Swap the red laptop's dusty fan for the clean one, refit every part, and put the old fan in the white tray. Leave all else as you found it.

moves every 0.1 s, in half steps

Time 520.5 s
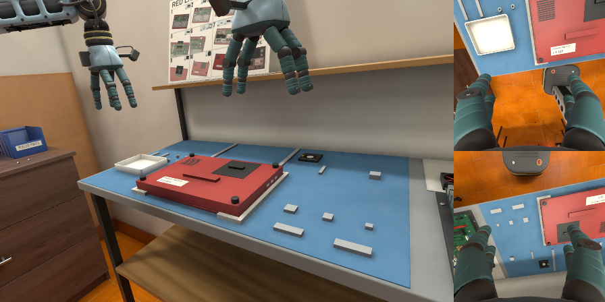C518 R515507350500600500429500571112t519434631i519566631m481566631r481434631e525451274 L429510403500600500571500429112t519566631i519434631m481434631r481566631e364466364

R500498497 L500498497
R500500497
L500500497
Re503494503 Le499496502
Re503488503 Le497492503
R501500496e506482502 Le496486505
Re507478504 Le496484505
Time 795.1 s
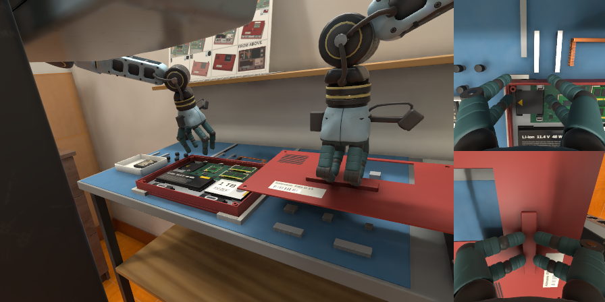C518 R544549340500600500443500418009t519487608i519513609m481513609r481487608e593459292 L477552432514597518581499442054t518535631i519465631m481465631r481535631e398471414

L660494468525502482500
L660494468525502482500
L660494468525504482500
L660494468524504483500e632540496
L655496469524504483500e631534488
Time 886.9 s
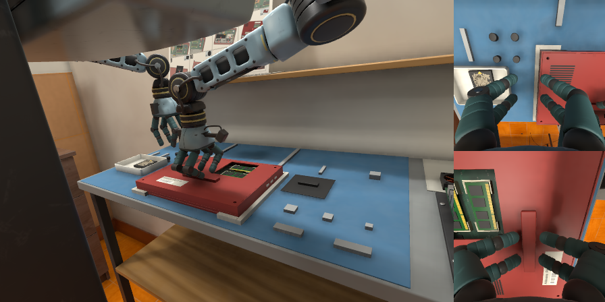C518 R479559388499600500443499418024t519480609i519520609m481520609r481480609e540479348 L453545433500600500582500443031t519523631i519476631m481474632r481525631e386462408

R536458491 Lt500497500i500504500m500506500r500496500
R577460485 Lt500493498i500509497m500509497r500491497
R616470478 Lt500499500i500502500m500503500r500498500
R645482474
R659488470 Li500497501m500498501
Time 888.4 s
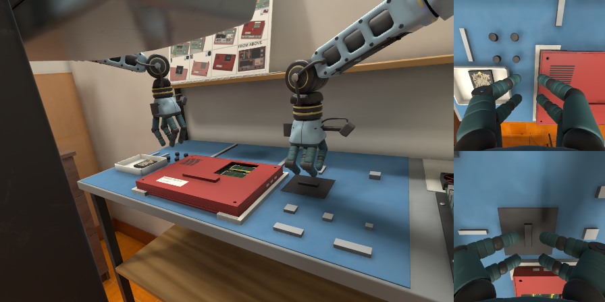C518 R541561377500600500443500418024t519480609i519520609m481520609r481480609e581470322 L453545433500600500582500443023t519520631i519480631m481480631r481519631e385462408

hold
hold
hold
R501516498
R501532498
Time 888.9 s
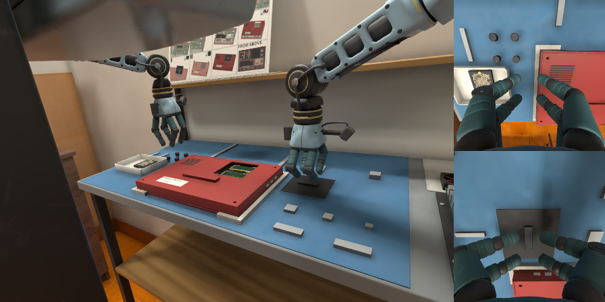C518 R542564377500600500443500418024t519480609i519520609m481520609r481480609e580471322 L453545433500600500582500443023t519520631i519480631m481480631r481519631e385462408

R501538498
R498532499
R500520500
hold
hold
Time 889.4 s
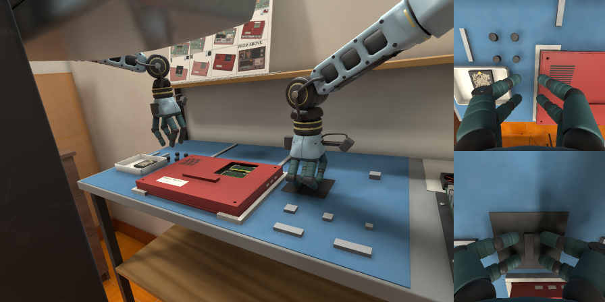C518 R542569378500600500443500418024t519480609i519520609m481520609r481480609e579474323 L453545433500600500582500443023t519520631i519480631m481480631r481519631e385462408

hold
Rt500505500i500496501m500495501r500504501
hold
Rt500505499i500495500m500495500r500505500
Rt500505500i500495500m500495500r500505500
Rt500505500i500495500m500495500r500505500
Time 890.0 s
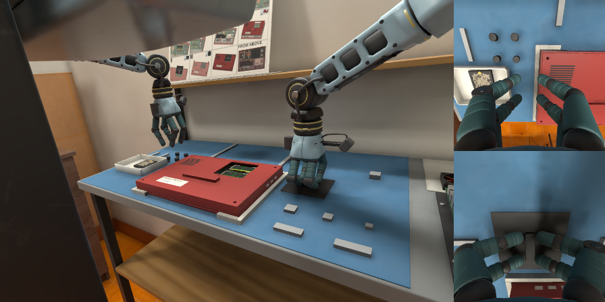C518 R542569378500600500443500418013t519486609i519515609m481515609r481485609e579474323 L453545433500600500582500443023t519520631i519480631m481480631r481519631e385462408

Rt500505500i500495500m500495500r500505500
Rt500503498i500495497m500495497r500504497
Rt500508492i500486488m500486488r500514488
Rt500514486i500479479m500479479r500520479
Ri500479478m500479478r500521478
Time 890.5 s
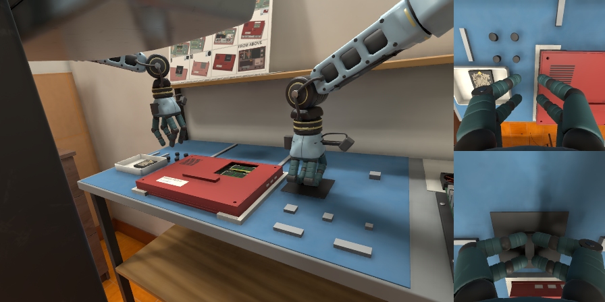C518 R542568378500600500443500418004t519490607i519511607m481510607r481490607e579474323 L453545433500600500582500443023t519520631i519480631m481480631r481519631e385462408

Rt500512490i500482484m500481483r500518483
Ri500482483m500481482
Rt500512489i500481482m500481481r500519482
Rt500513489r500519481
hold
hold
R501500496
hold
R500498497
hold
R501496498
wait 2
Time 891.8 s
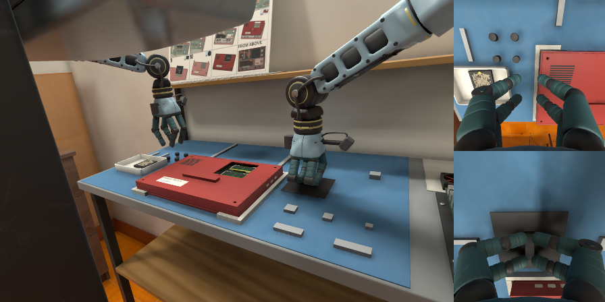C518 R542568378500600500443500418004t519490607i519511607m481510607r481490607e579474323 L453545433500600500582500443023t519520631i519480631m481480631r481519631e385462408

R500498497
R500496497
R500494497
R500492497
R500490497
hold
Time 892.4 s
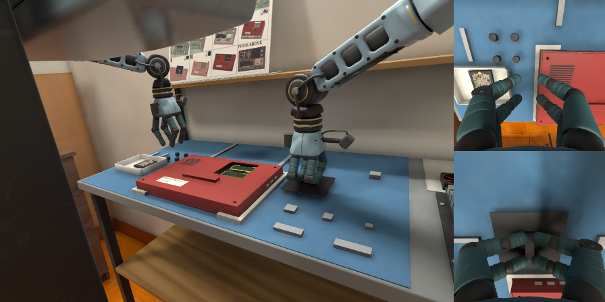C518 R542567377500600500443500418004t519490607i519511607m481511607r481490607e579473323 L453545433500600500582500443023t519520631i519480631m481480631r481519631e385462408

hold
hold
hold
R501480498
R500458497
R494426501
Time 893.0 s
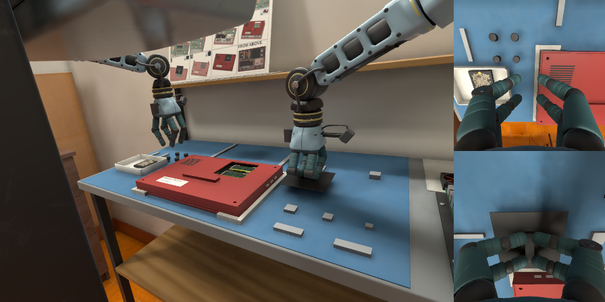C518 R542564378500600500443500418004t519490607i519511607m481511607r481490607e580472322 L453545433500600500582500443023t519520631i519480631m481480631r481519631e385462408

R483406505
R452414521e493464528
R419436540e466480557
R390462552i500481481m500480480r500519482e440498580
R378480561e422510586
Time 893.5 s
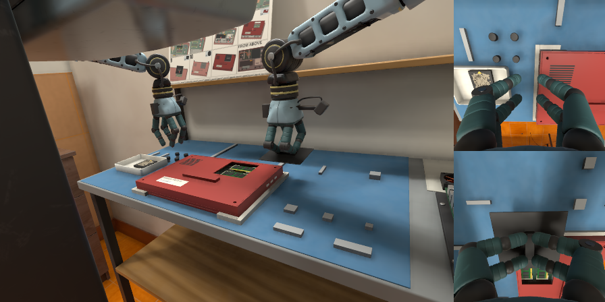C518 R528549384500600500443500418004t519490607i519511607m481511608r481490607e577466329 L453545433500600500582500443023t519520631i519480631m481480631r481519631e385462408

R374492560e411516584
R372498559e402518580
R376504557
R385510553
R414520539
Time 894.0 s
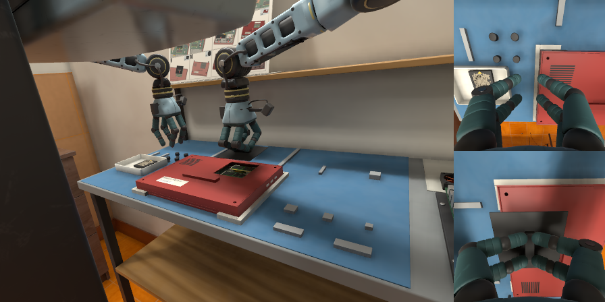C518 R504550397500600499443500418004t519490607i519511607m481511608r481490607e557470345 L453545433500600500582500443023t519520631i519480631m481480631r481519631e385462408

R448528522
R478524508
hold
R498506499t500512490m500480479
hold
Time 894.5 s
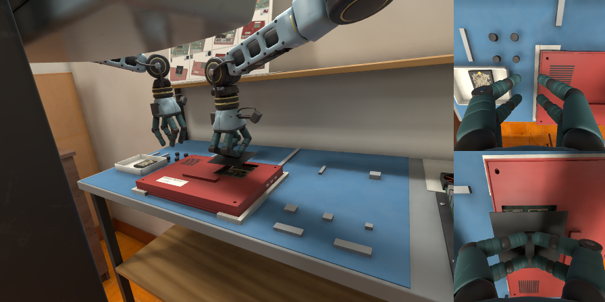C518 R499554399500600500443500418004t519490607i519511607m481511608r481490607e550473347 L453544433500600500582500443023t519520631i519480631m481480631r481519631e385462408

hold
hold
R507514495503500503500
R511528493502500504500
R512534492502500504500
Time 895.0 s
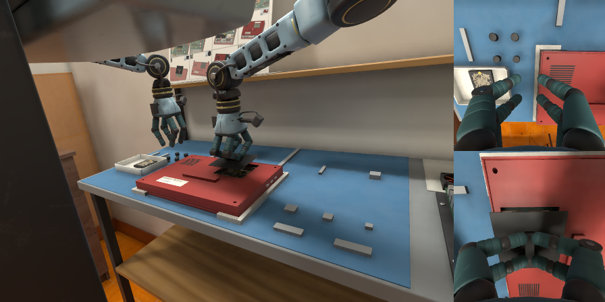C518 R500556399499600501443500418004t519490607i519511607m481511608r481490607e551474347 L453545433500600500582500443023t519520631i519480631m481480631r481519631e385462408

R508532494
R505524497
R503516497
hold
R501504493
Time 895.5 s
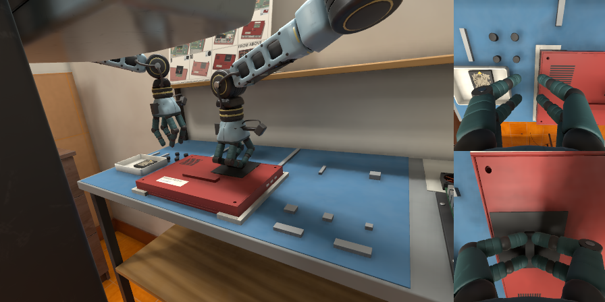C518 R501561398498600501443500418004t519490607i519511607m481511608r481490607e551477346 L453545433500600500582500443023t519520631i519480631m481480631r481519631e385462408

R502500491
R502500491
hold
R502502494497500500500
R501502496496500499500
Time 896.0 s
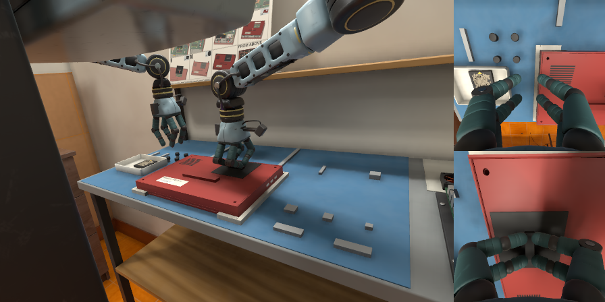C518 R501561398498600500443499418004t519490607i519511607m481511608r481490607e551477346 L453545433500600500582500443023t519520631i519480631m481480631r481519631e385462408

R501504496496500499500
R501506496m500480478
R500508497
R500512497
R501514498
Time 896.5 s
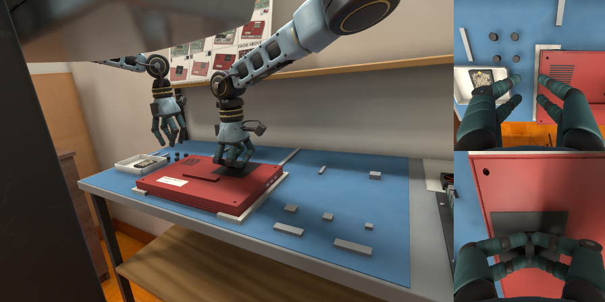C518 R501561398499600499443498418004t519490607i519511607m481511608r481490607e550477346 L453544433500600500582500443023t519520631i519480631m481480631r481519631e385462408

hold
hold
Rt500513488i500481480m500480479r500519480
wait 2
R501508496t500507495i500489491m500488491r500511491 L489492514495508506500t500499500i500501500m500501500
R501504496t500500501i500500501m500500501r500500501 L473488533488516511500
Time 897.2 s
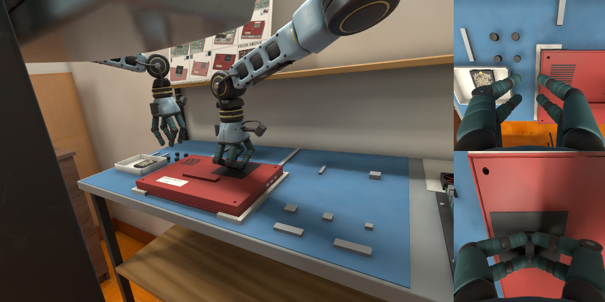C518 R501561398498600499443498418004t519490607i519511607m481511608r481490607e549477346 L452544434498600499581501441023t519519631i519480631m481480631r481519631e386462408

R501500496t500498500i500502500m500502500r500498500 L449490562477528522500
Rt500495500i500505500m500505500r500495500 L431498581468536530500
Rt500488501i500512501m500512501r500488501 L436518572467534528500
R500498497t500488501i500513501m500514501r500486501 L453540552475526521500
R500496497t500493501i500508501m500509501r500491501 L473554527486516511500
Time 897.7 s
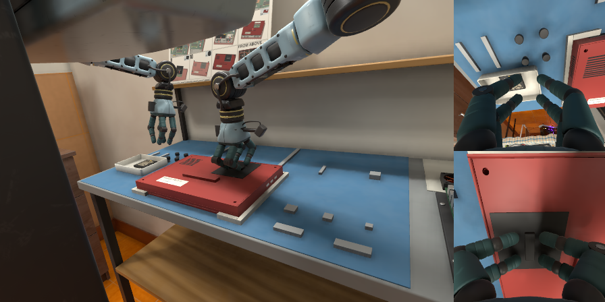C518 R501562398499600499443498418024t519480608i519520608m481520608r481481608e550477346 L441546447482597483568500427021t519519631i519481631m481481631r481520631e393465413

Rt500497501i500503501m500503500r500496501 L487556510e535522513
R500496497 L494540501e522514508
R500494497 Le513504506
R500490497 L500508497502500501500
R500482497
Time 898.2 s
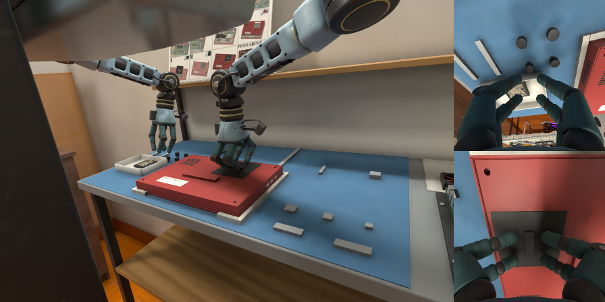C518 R501560398499600499443498418030t519477609i519523609m481523609r481477609e550476346 L439554448478596480565499424021t519519631i519481631m481481631r481520631e397468414

R503458497
R503430497 L500498497
R504394495
R510374490
R539382468
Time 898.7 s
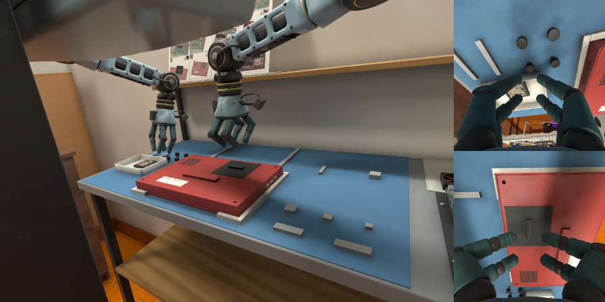C518 R502543397498600500443499418030t519477609i519523609m481523609r481477609e555469346 L439554448478596481565499424021t519519631i519481631m481481631r481520631e398468414

R575408443
R604440420
R623464406
R629480402498500499500
R631490400
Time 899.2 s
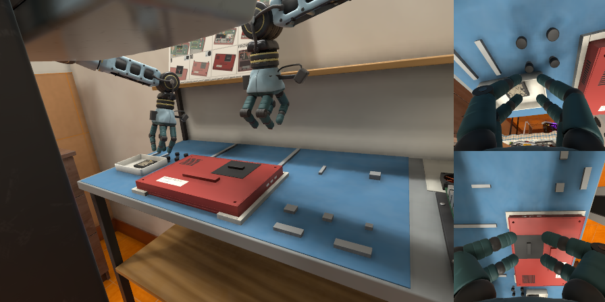C518 R523533381498600500443499418030t519477609i519523609m481523609r481477609e576461332 L439554448478596481565500424021t519519631i519481631m481481631r481520631e398468414

R631496400
R632500398
R632506398498500499500e561480356
R630510397
R624514402
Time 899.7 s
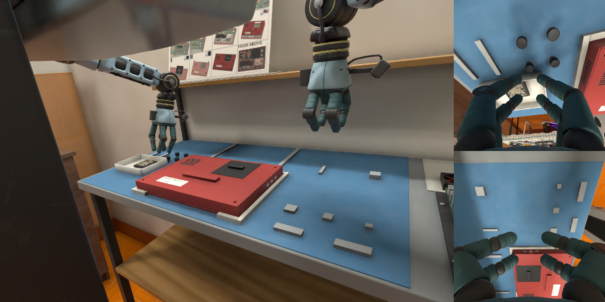C518 R547533364499600501443500418030t519477609i519523609m481523609r481477609e591457304 L439554448478596481566499424021t519519631i519481631m481481631r481520631e398468414

R614514410
R592516428
R566516448500500497500
R537512471
hold
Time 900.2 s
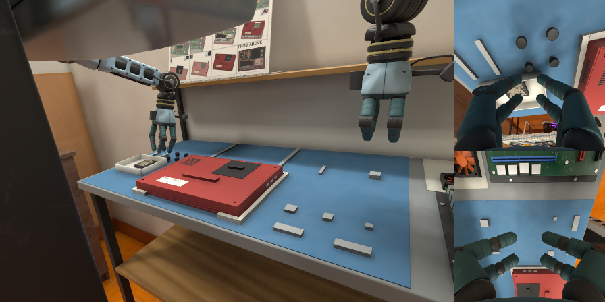C518 R565536350499600501443500418030t519477609i519523609m481523609r481477609e593456283 L439554448478596481565500424021t519519631i519481631m481481631r481520631e398468414

R505502494
hold
hold
R500500497 L500510497500498500500
L500522497502496501500
L500532497
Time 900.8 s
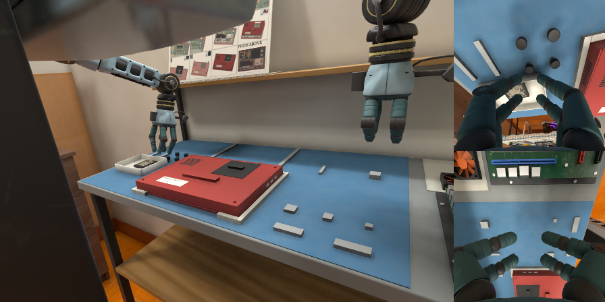C518 R565536350500600501443500418030t519477609i519523609m481523609r481477609e593457282 L439555448478596481566500425021t519519631i519481631m481481631r481520631e398468415

L500536497
L500530497
L500522497
hold
hold
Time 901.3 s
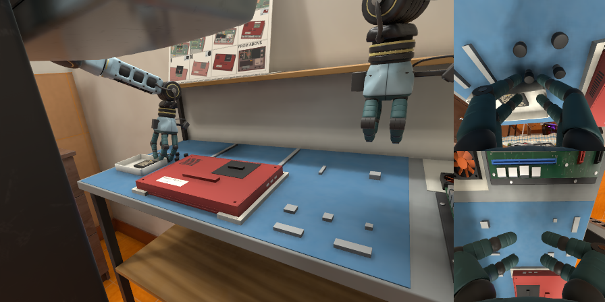C518 R565536350500600501443500418030t519477609i519523609m481523609r481477609e593457282 L439561448478596481567500426021t519519631i519481631m481481631r481520631e400471415

hold
hold
Lt500494500i500505500m500505500r500495500
hold
Lt500494500i500505500m500505500r500495500
Lt500494500i500505500m500505500r500495500
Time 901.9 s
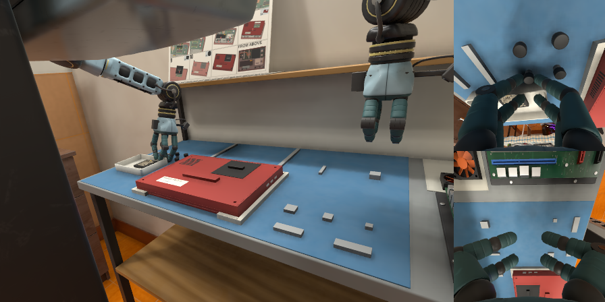C518 R565536350500600501443500418030t519477609i519523609m481523609r481477609e593457282 L439561448478596481567500426013t519513632i519484631m481486631r481515631e400471415

Lt500500499i500499500m500505500r500495500
Lm500505500r500495500
Li500500499m500505500r500495500
Lm500505500r500495500
Lm500505500r500495500
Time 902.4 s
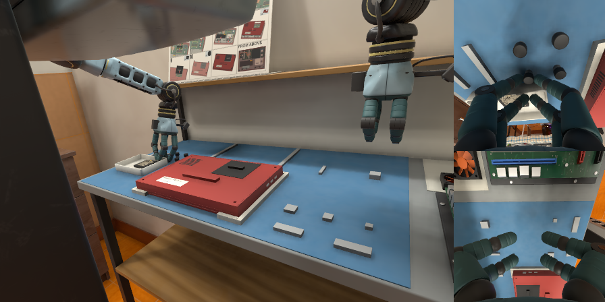C518 R565536350500600501443500418030t519477609i519523609m481523609r481477609e593457282 L439561448478596481567500426014t519514631i519483631m481492631r481508631e400471415

Lt500497499i500506498m500504498r500496498
Lt500493497i500513495m500511494r500489494
Lt500488495i500519492m500517490r500483490
Lt500488495i500518492m500517490r500483490
hold
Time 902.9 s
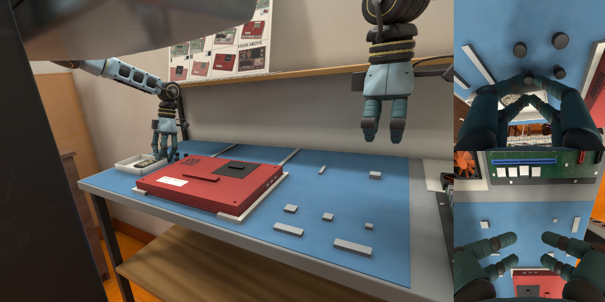C518 R565536350500600501443500418030t519477609i519523609m481523609r481477609e593457282 L439561448478596481567500426010t519512630i519486630m481495630r481506630e400471415

hold
L500486497
L500470497
L498446499
L504428495
L524424483
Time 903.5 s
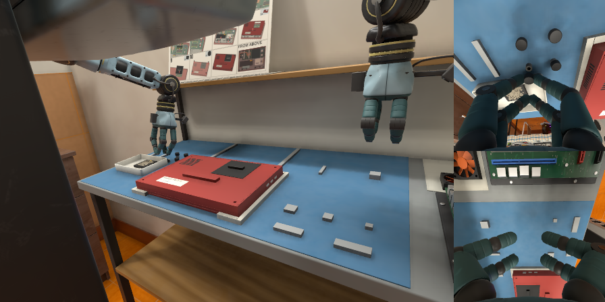C518 R565536350500600500443500418030t519477609i519523609m481523609r481477609e593457282 L439556448478596481567501426010t519512630i519486630m481495630r481506630e397468414

L551430466
L579452448
L596474436
L601492433
L595504438
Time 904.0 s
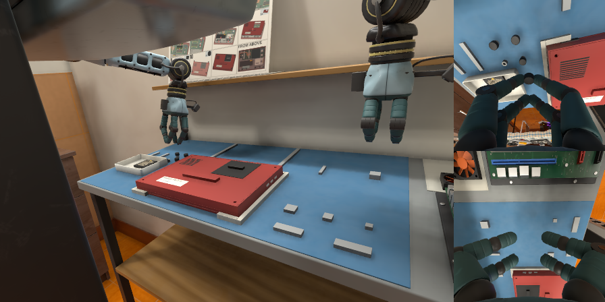C518 R565536350500600500443500418030t519477609i519523609m481523609r481477609e593457282 L454545438478596481567501426010t519512630i519486630m481495630r481506630e401468416

L568518455498500499500
L537528473
L514524486
L502514494
hold
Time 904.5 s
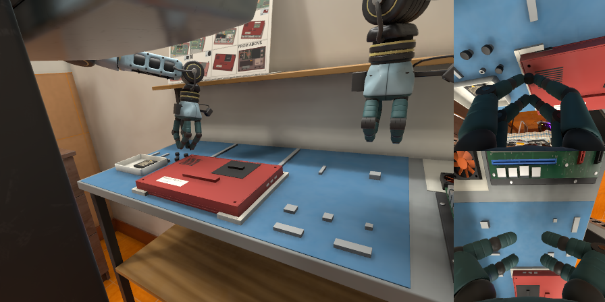C518 R565536350500600501443500418030t519477609i519523609m481523609r481477609e593457282 L463549433478596481567500426010t519512630i519486630m481495630r481506630e407471417

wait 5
L498500499
hold
hold
L500510500
L500520500
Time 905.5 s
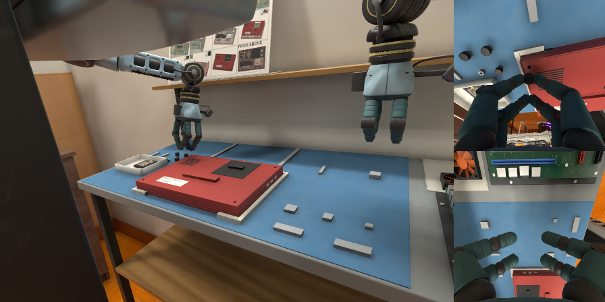C518 R565536350500600501443500418030t519477609i519523609m481523609r481477609e593457282 L463550433478596481567500426010t519512630i519486630m481495630r481506630e407471417

L500524500
L501522498
L500518497
L498514499
L498508499
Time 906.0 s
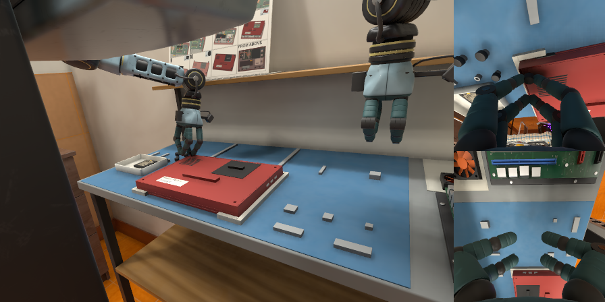C518 R565536350500600501443500418030t519477609i519523609m481523609r481477609e593457282 L463555433478596481567500426010t519512630i519486630m481495630r481506630e409473417

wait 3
Lt500492497i500514495m500512494r500488494
L500500497t500497499i500505498m500504498r500496498
Lt500501500i500499500m500499500r500501500
Lt500503500i500497500m500497500r500503500
Lt500504500i500495500m500496500r500504500
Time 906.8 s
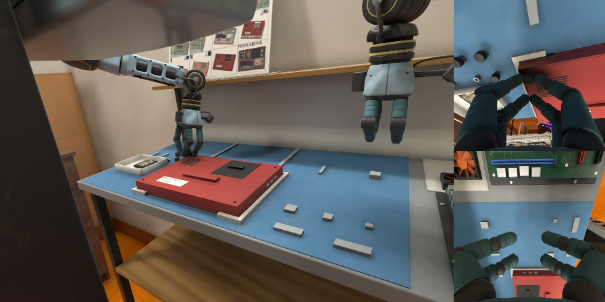C518 R565536350500600501443500418030t519477609i519523609m481523609r481477609e593457282 L463555433478596481567500426014t519514630i519484631m481493631r481508630e409473417

L498500499
Lt500501500i500499500m500492500r500507500
Li500501500m500492500r500507500
Lt500500501
hold
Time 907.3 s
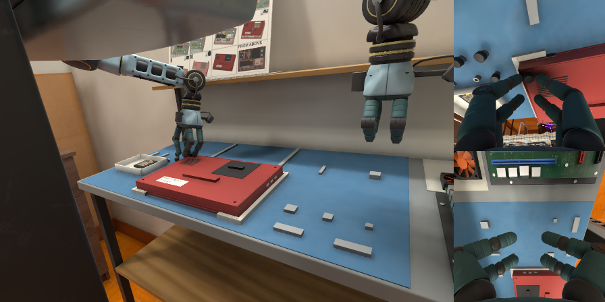C518 R565536350500600501443500418030t519477609i519523609m481523609r481477609e593457282 L463555433478596481567500426018t519517631i519482630m481484630r481516630e409473417

hold
Lt500501500
hold
L498498499
L498494499t500501500
L498488499
L498482499
L497482497506500492500m500499501r500501501
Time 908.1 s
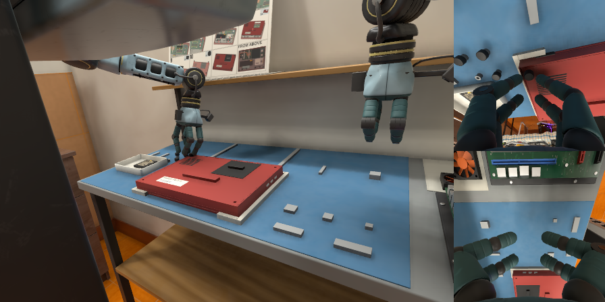C518 R565536350500600501443500418030t519477609i519523609m481523609r481477609e593457282 L463553433479596481567500425019t519518631i519482630m481483630r481517630e408473417

L495484496514500486500
L494490495519500480500
L494496495520500478500i500500501
L495500496515498481500
hold
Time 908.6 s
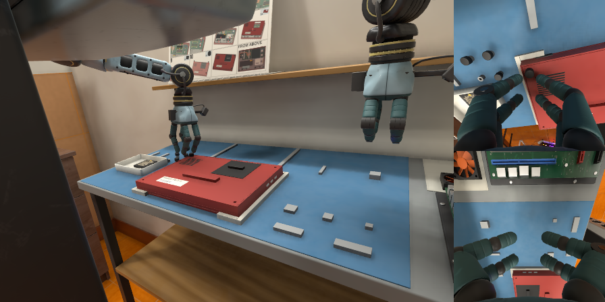C518 R565536350500600501443500418030t519477609i519523609m481523609r481477609e593457282 L462552433491599492567500426019t519518631i519482631m481482631r481518631e400470415

hold
hold
hold
hold
Lt500496501i500506500m500506500r500494500
hold
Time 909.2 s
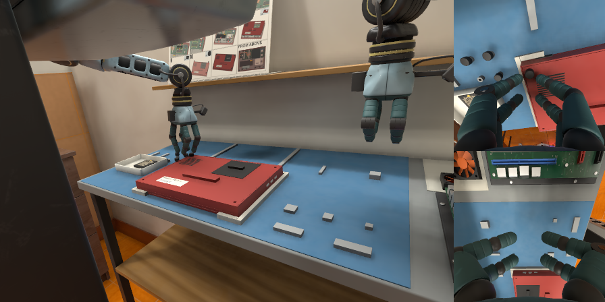C518 R565536350500600501443500418030t519477609i519523609m481523609r481477609e593457282 L463552433492599493567500426018t519517631i519483631m481483631r481517631e399470414

Lt500495500i500506500m500506500r500494500
Lt500498499i500502499m500502499r500498499
Lt500494498i500507497m500507497r500493497
Lt500497500i500502500m500503500r500498500
Lt500496499i500507498m500507498r500494498
